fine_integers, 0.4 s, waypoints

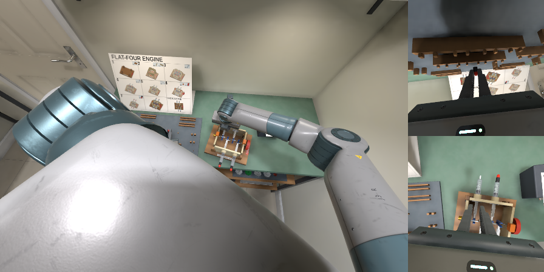R 491 238 106, 24 11 -97, 40 -92 0, 21. L 288 489 42, 58 65 -49, -74 67 0, 11. Base. Head 42 63. Camera 102 46 833, 34 30 -89, 66 -75 0
49068,23831,10643,-29955,-6254,-3993,2113,28809,48935,4176,-8632,19396,5062,1118,0,0,0,7270,10963

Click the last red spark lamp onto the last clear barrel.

49071,23820,10642,-29956,-6253,-3992,2113,40475,46060,6535,-9461,23485,2908,22,17,-12,-4,7263,10960
